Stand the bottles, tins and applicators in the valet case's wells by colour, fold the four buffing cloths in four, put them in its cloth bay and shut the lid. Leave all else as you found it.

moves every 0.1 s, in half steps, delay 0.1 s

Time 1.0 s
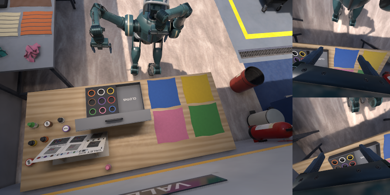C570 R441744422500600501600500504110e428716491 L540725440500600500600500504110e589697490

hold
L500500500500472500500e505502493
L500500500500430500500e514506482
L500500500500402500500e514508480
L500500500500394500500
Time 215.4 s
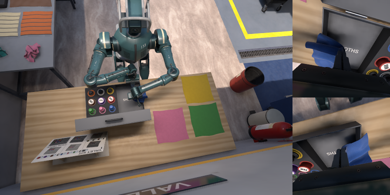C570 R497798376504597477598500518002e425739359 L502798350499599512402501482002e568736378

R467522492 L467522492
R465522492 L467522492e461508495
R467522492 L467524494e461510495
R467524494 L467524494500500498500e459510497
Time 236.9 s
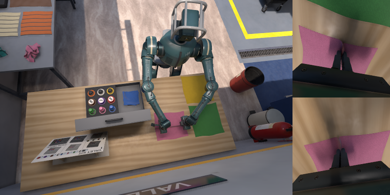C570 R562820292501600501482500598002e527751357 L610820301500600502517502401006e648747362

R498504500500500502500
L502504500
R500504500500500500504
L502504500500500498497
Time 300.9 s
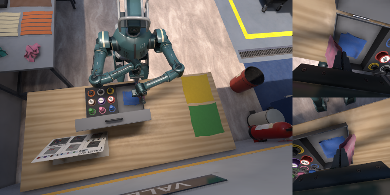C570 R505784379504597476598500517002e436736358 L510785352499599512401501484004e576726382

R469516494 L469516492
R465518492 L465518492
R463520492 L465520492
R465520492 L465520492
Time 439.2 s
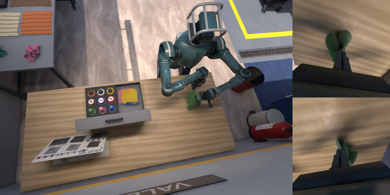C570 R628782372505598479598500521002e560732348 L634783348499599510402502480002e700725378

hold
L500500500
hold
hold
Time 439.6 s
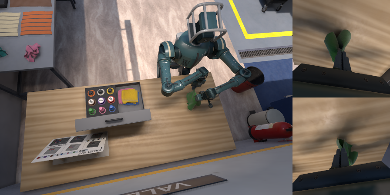C570 R628782372504598479598500521002e560732348 L634782348499599510402501480002e700725378

hold
hold
hold
hold
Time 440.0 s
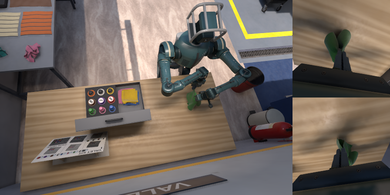C570 R628782372504598479598500521002e560732348 L634783348499599510402501480002e700725378

hold
hold
hold
R500508500 L500508498
R500516498 L500516496
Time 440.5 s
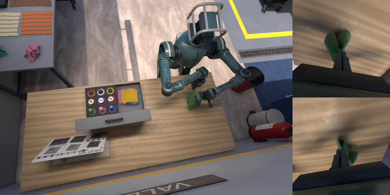C570 R628782372504598479598500521002e560732347 L634783348499599510402501480002e700725378

R501524494 L501526494
R501530492 L501532492
R503534490 L503534490
R503534488 L503532488
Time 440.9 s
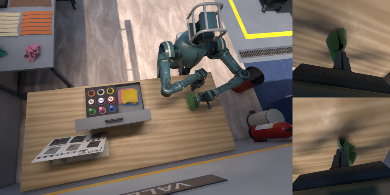C570 R628788370504598479598500521002e559736347 L634789346499599510402501480002e700729378

R502532486 L502532486
R502530486 L502532486498500500500
R503524488 L503524488
R501516492 L503516492
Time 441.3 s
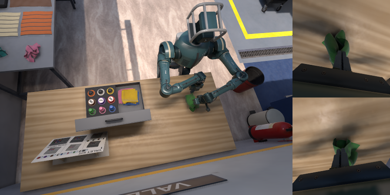C570 R629795367504598479598500521002e558740347 L635795343499599510402501480002e699732377

R500508496
hold
L500500500
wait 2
R492498501 L490500501
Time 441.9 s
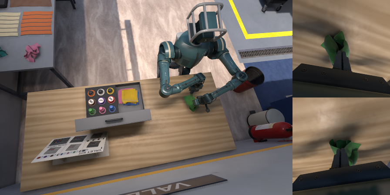C570 R629796367505598479598500521002e558740347 L635796343499600510402501480002e699733377

R482498502 L480498502
R468496506 L468496506
R461496507 L461496507e469490490
R459498507 L457498507
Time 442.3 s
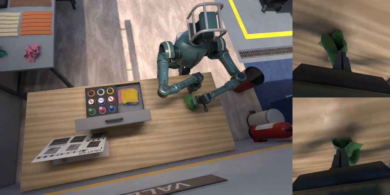C570 R623795368505598479598500521002e553740347 L629796344499600510402501480002e694732375

R459502507 L456500505
R459504507 L459504507
R458508505 L459508507
R458512505 L458512505
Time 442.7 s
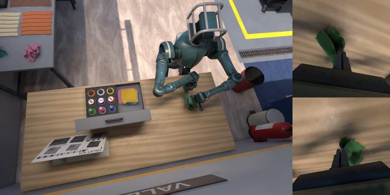C570 R614796369505598479598500521002e544741348 L620797345499600510402501480002e687732373

R460518505 L460518505
R466524504 L466524504
R470530504e473508509 L470530504
R472532503 L474532501
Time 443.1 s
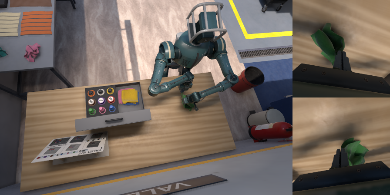C570 R607801370505598479598500521002e536743350 L613801346499600510402501480002e681736372

R474534503 L474534503
R474536503 L476536503
R476534501 L476534503
R482526500498500500500 L482526500
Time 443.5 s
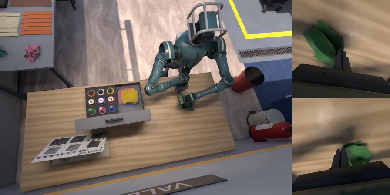C570 R601808371505598479598500521002e530747352 L607809346499600510402501480002e675740371

R488518501 L488518501
L496510500
R498502500
hold
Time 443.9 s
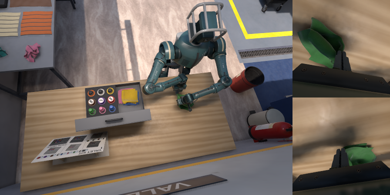C570 R600810371505597478598500521002e529748353 L606811347499600510402501480002e674742371

hold
L500498500500500500522
hold
hold
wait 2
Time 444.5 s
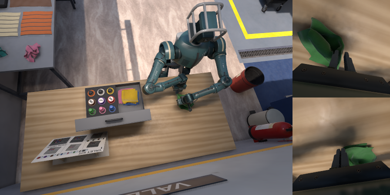C570 R600810371505597478598500521002e529748353 L606811347499600510402501480024e674741371

hold
L500492500
Re500500500 L500478498e498482500
L503460496500496500500e502472500
L507448495500488498500e506468501
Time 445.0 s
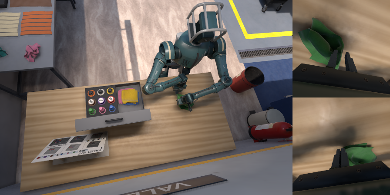C570 R600810371505597478598500521002e529748353 L606808346499600510402501480024e674738371

L514452496500478498500e514472502
L520468496500472498500e521478504
L524484497500468500516
L522492497500466500500
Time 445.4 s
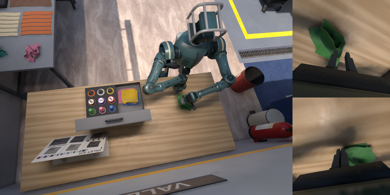C570 R600810371505597478598500521002e529748353 L609799345499600509407502464024e678734371

L522496497500466498500
L522496497500466498500
L524496497500468498500
L522496497500468498500
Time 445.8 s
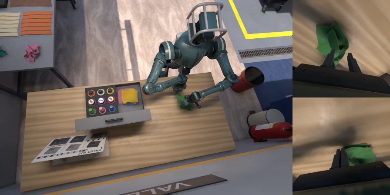C570 R600810371505597478598500521002e529748353 L614798345498600508419503442040e683733372

L522498497500466498500
L522498497500466498500e519486506
L524496497500468498500
L522496497500468498500
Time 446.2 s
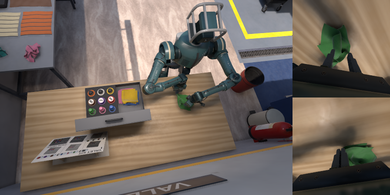C570 R600810371505597478598500521002e529748353 L618798344498600507435504424040e687730373

L522498499500466498500
L522498499500466498500
L522500499500468498500
L522502499500468498500
